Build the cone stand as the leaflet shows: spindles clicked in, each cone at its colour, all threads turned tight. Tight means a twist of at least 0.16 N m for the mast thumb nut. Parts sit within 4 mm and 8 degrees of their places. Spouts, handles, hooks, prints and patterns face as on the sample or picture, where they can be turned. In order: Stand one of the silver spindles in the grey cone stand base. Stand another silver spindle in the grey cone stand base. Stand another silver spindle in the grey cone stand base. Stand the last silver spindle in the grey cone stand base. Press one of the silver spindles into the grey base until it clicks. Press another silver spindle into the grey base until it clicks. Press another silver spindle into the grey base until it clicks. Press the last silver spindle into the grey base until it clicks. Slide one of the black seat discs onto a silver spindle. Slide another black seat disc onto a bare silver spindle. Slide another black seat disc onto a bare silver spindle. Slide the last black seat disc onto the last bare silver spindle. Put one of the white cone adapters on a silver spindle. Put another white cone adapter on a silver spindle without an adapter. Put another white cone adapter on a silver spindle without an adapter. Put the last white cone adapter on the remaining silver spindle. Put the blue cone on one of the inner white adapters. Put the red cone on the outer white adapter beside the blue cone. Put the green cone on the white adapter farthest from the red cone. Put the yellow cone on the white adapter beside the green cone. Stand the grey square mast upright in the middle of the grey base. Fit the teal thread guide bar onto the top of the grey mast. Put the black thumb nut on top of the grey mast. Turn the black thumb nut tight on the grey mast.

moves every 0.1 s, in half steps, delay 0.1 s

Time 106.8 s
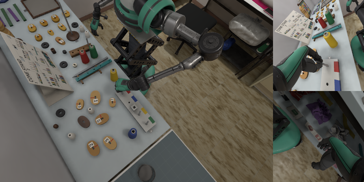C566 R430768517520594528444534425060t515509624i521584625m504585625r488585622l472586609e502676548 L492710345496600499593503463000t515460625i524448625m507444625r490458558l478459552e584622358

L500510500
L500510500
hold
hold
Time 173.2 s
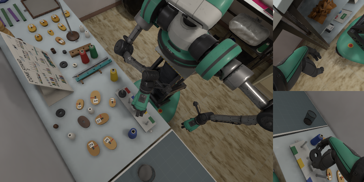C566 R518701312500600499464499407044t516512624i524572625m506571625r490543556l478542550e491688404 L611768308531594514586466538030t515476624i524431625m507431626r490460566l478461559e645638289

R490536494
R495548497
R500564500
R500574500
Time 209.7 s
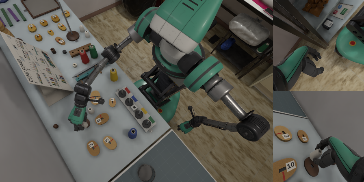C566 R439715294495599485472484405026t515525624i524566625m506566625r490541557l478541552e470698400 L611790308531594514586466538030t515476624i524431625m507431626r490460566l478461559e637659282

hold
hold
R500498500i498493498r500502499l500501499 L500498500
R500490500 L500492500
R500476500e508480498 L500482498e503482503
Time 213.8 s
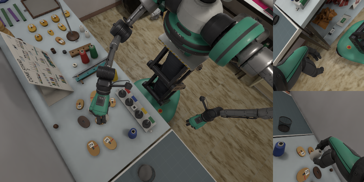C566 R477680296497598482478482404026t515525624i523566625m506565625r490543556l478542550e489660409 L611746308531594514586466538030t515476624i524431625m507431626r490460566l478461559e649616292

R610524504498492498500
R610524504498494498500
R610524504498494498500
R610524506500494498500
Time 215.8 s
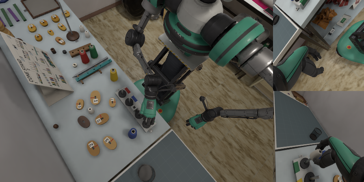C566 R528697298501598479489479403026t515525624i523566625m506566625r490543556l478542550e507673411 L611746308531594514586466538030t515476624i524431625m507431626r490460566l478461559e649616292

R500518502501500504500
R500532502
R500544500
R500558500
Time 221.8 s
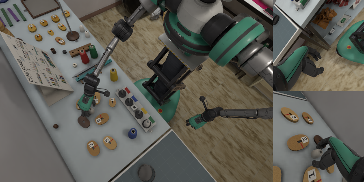C566 R443727318501600500453500411043t515517624i524575626m506575625r490541566l479539560e488662415 L611746308531594514586466538030t515476624i524431625m507431626r490460566l478461559e649616292

Rt500504500i500494500
Rt500504500i500494500m500495500
Rt500504500i500494500m500495500
Rt500505500i500494500
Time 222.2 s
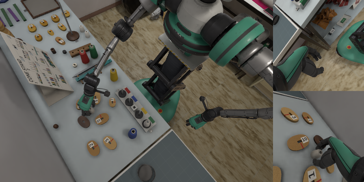C566 R443727318501600500453500411033t515522625i524569626m506570625r490541566l479539560e488662415 L611746308531594514586466538030t515476624i524431625m507431626r490460566l478461559e649616292

Rt500505500i500494500m500496500
Rt500500499i500499500m500495501
Rt500502499i500498499m499500500
Rt501507499i499496499m500499499l500500499
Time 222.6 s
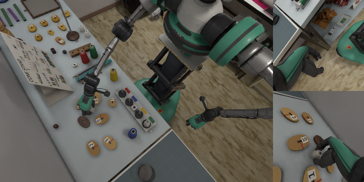C566 R443727318501600500453500411028t515522625i524565626m506566626r490541566l479539560e488662415 L611746308531594514586466538030t515476624i524431625m507431626r490460566l478461559e649616292

Rt501513498i499494498m500498498r500500497l500500498
Rt501516497i499492498m500495498l501500497
R504486499t501514497m500494498r500500497
R510462500r500500497l501501497
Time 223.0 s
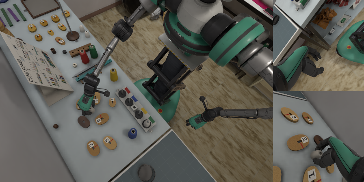C566 R443727318501600500453500412025t514525624i524565626m506567625r490541563l479539557e488662415 L611746308531594514586466538030t515476624i524431625m507431626r490460566l478461559e649616292

R528442498498498500500r500500497
R554436496500496500500l500500498e491504531
R583442493500496500500r500500497l500500498e498508527
R599450492502496500500
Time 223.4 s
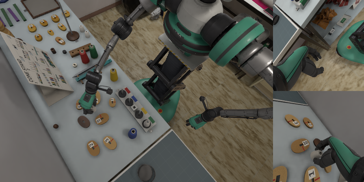C566 R451716317501600499455500411025t514525624i524564626m506567625r490540560l479539555e487663420 L611746308531594514586466538030t515476624i524431625m507431626r490460566l478461559e649616292

R608458490502496500500t502514497r500501497l500501498
R608462490502494500500
R609464491
R608462490500496500500i498492498r499501498l500501499
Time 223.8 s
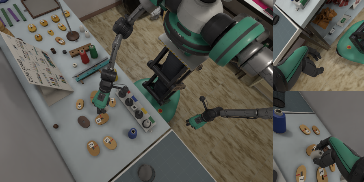C566 R472707315500600500458500409025t515525624i524564626m506567625r490541558l479540552e490666422 L611746308531594514586466538030t515476624i524431625m507431626r490460566l478461559e649616292

R610462489500496500500
R610462489500494500500
R608464490502494500500
R604466490502494500500
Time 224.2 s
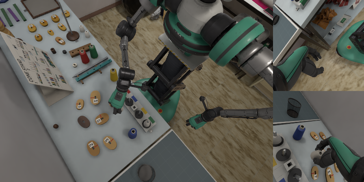C566 R495700314500600500460500408025t515525624i524564626m506567625r490542556l478541551e495669418 L611746308531594514586466538030t515476624i524431625m507431626r490460566l478461559e649616292

R597470492
R585480493500496498500
R564494493e516504480
R540508497
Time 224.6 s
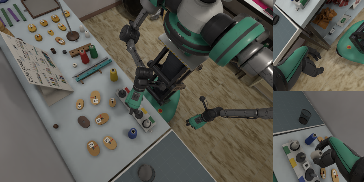C566 R513695312501600500463500407025t515525624i524564626m506567625r490542556l478541551e500670413 L611746308531594514586466538030t515476624i524431625m507431626r490460566l478461559e649616292

R520512499
R508510500502498500500
R502506500
hold
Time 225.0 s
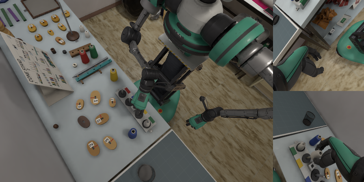C566 R517697312501600501464501407025t515525624i524564626m506567625r490542556l478541551e501671413 L611746308531594514586466538030t515476624i524431625m507431626r490460566l478461559e649616292

hold
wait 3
R500510500498500500500
R500522500498500498500
R500536500
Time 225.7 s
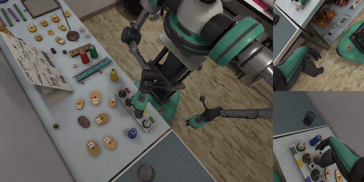C566 R517698312501600500464500407025t515525624i524564626m506567625r490542556l478541551e501671414 L611746308531594514586466538030t515476624i524431625m507431626r490460566l478461559e649616292

R500544500
R500556498
R500566500
R500562500
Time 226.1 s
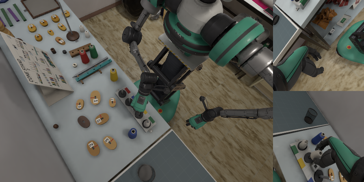C566 R517708311501600500464501407025t515525624i524564626m506567625r490542556l478541551e503673416 L611746308531594514586466538030t515476624i524431625m507431626r490460566l478461559e649616292

R500550500
R500534500
R500522500
R500512500
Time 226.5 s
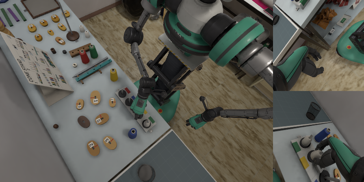C566 R517718311501600500464500407025t515525624i524564626m506567625r490542556l478541551e505675417 L611746308531594514586466538030t515476624i524431625m507431626r490460566l478461559e649616292

hold
hold
hold
R500498500t501507499i500496499m500497499r500501500
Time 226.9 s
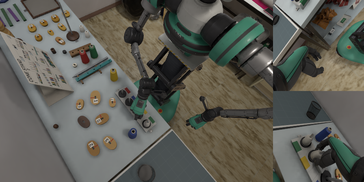C566 R517719311501600500464500407025t515525624i524564626m506567625r490542556l478541551e505675417 L611746308531594514586466538030t515476624i524431625m507431626r490460566l478461559e649616292

R500496500t500499500i500499500m500499500r500500499
Ri500501500m500501500r500499500
R500492500t500499500i500502500m500502500r500499500
R500472500t500499500i500503500m500503500
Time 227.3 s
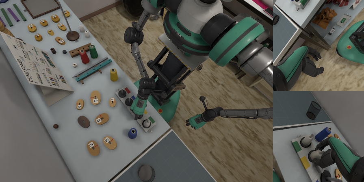C566 R517718311501600500464500407028t514523625i524565626m507567625r490541556l478541551e505675417 L611746308531594514586466538030t515476624i524431625m507431626r490460566l478461559e649616292

R498446502t500498500i500503500m500503500r500501500
R491424514500504500500t500493500i499510500m500508500r500499502l500499502e478488503
R480416531500506498500t501490500i500513500m500511500r500499506l500498505e471488515
R464426558501510494500t501493500m500508500r500499505e468492540
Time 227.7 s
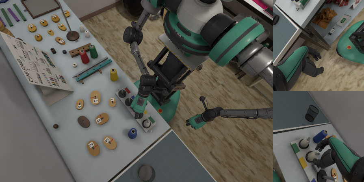C566 R516707313501600499463500407039t514519625i524572626m507574625r490541557l478541552e501673418 L611746308531594514586466538030t515476624i524431625m507431626r490460566l478461559e649616292

R451446581503514487500i500505499e468496565
R440460596504518483500m500501500r500500502l501500502
R436468599503520479500r500500502
R435474599505522476500r500500502l501500502
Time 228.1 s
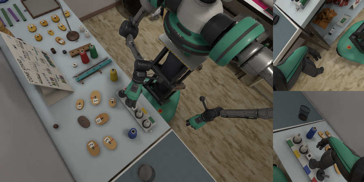C566 R507696329510599499454504411051t515514625i524580625m507580625r490540562l478539557e495672433 L611746308531594514586466538030t515476624i524431625m507431626r490460566l478461559e649616292

R435478599505522476500r500500502
R433480600505522476500r500500502l500500502
R430482598505522476500r500500502
R428486599505522478500
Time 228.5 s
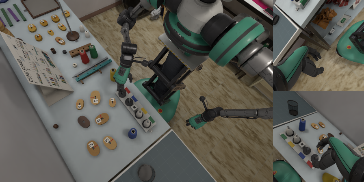C566 R494691348526597499442515420051t515514625i524580625m507580625r490540565l479539559e493668452 L611746308531594514586466538030t515476624i524431625m507431626r490460566l478461559e649616292

R428488599506518480500
R430490596505516485500
R430492596506512488500
R429496594505510493500
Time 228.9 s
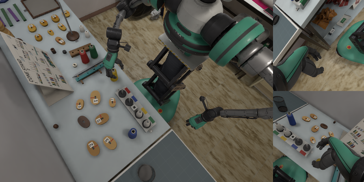C566 R480688368538593497435524428051t515514625i524580625m507580625r490540566l478539560e492660470 L611746308531594514586466538030t515476624i524431625m507431626r490460566l478461559e649616292

R427500595504508499500
R427504593503504503500
R429506594504502507500
R431508594502500510500
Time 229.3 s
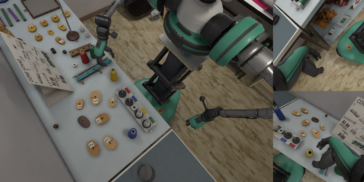C566 R465689387538593498432526431051t515514625i524580625m507580625r490540566l478539560e495649485 L611746308531594514586466538030t515476624i524431625m507431626r490460566l478461559e649616292

R431510594501498514500
R433514593502496516500
R435518593502494518500
R438520594503494520500
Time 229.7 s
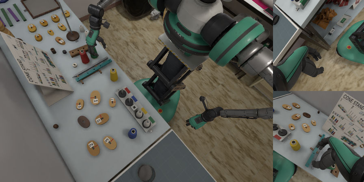C566 R451691405529596499431520430051t515514625i524580625m507580625r490540566l478539560e503645493 L611746308531594514586466538030t515476624i524431625m507431626r490460566l478461559e649616292

R438522596501494520500
R442524597500494518500
R444528597500494518500
R447530598500496518500
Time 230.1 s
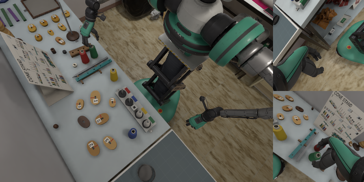C566 R438696425516599500432511427051t515514625i524580625m507580625r490540566l478539560e512648496 L611746308531594514586466538030t515476624i524431625m507431626r490460566l478461559e649616292

R449530600500496516500
R451532599501498514500
R453534599501498512500
R454536597500500510500
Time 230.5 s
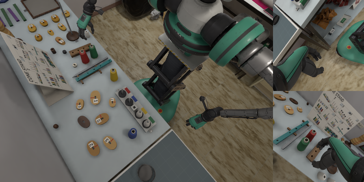C566 R427702445505600500433503426051t515514625i524580625m507580625r490540566l478539560e516651496 L611746308531594514586466538030t515476624i524431625m507431626r490460566l478461559e649616292

R458538594500500508500
R463538582
R470536566501502504500
R481528543
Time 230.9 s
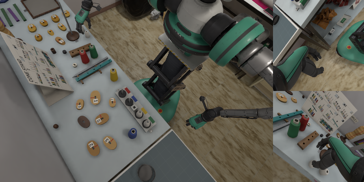C566 R419710463501600499433500426051t515514625i524580625m507580625r490540566l478539560e514653494 L611746308531594514586466538030t515476624i524431625m507431626r490460566l478461559e649616292

R489522525
R496514509
R499508504
hold
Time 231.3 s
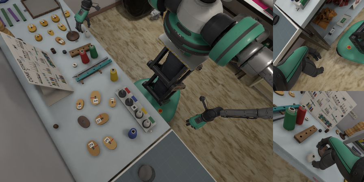C566 R416714468500600500432500427051t515514625i524580625m507580625r490540566l478539560e513653493 L611746308531594514586466538030t515476624i524431625m507431626r490460566l478461559e649616292

hold
hold
R500522502
R503544505
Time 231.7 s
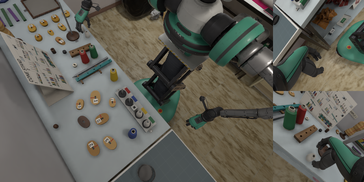C566 R416715468500600500432500427051t515514625i524580625m507580625r490540566l478539560e513654493 L611746308531594514586466538030t515476624i524431625m507431626r490460566l478461559e649616292

R503552505500500498500e493510489
R503542503
R500532502
R502526500
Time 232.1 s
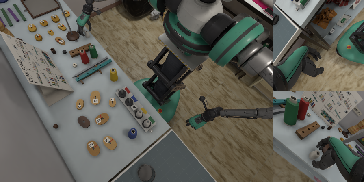C566 R417724469501600500432500427051t515514625i524580625m507580625r490540566l478539560e512656490 L611746308531594514586466538030t515476624i524431625m507431626r490460566l478461559e649616292

hold
hold
R500500500
hold
hold
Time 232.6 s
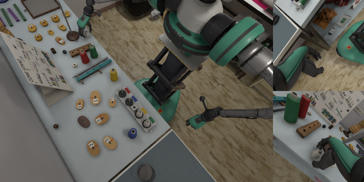C566 R417726469501600500432500427051t515514625i524580625m507580625r490540566l478539560e511657490 L611746308531594514586466538030t515476624i524431625m507431626r490460566l478461559e649616292

Rt500505500i500495500m500495500
hold
Rm500495500
Rt500505499i500496500m500495500
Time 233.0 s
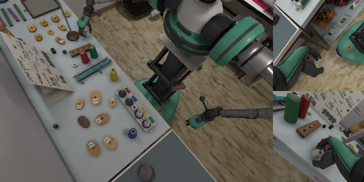C566 R417726469501600500432500427042t515518625i524575625m507575625r490540566l478539560e511657490 L611746308531594514586466538030t515476624i524431625m507431626r490460566l478461559e649616292

Rt500505499i500496500m500495500
Rt500504500i500496500m500495500
Rt500503500i500496500m500495500
Rt500503500i500496500m500495500
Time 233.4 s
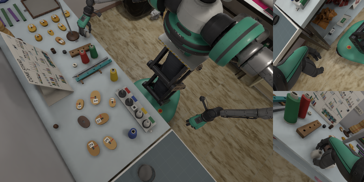C566 R417726469501600500432500427032t515523624i524571625m507569625r490540566l478539560e511657490 L611746308531594514586466538030t515476624i524431625m507431626r490460566l478461559e649616292

Rt500504500i500496500m500495500
Rt500501500i500496500m500498500
Rt499499500i500496500m500500499
Ri500496501
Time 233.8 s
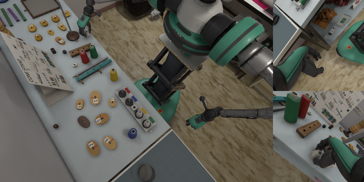C566 R417726469501600500432500427029t515523625i524566625m507567626r490540566l478539560e511657490 L611746308531594514586466538030t515476624i524431625m507431626r490460566l478461559e649616292

Ri500496500
Rt501505500i500500499m500498500
Rt501511498i499499498m500496499r500500498l501500498
Rt501509499i499500500m500497500r500500497
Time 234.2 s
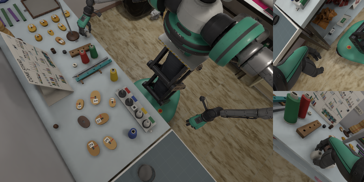C566 R417726469501600500432500427027t515524625i524566625m507566625r490540565l479539559e511657490 L611746308531594514586466538030t515476624i524431625m507431626r490460566l478461559e649616292

R503486497t501507499i499498500l501500497
R510462490i500496500m499496499r500500497
R525444474t501508498i500495498m499494498r500500497l501500497
R545440453502500498500
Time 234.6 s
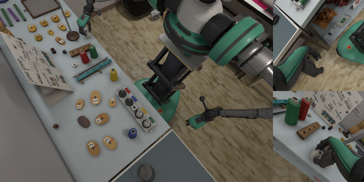C566 R419720466501600500432500427026t515525625i524566625m506566625r490540562l479539556e515655493 L611746308531594514586466538030t515476624i524431625m507431626r490460566l478461559e649616292

R561446435501500496500t500510498i499494499m500493498r500500497l500500498
R568452421499500494500t501512497i499494499l500500498
R569458416498500492500t501513497i499493499m500493498r500501497l500500498
R566460413498500490500t501514497l500501498
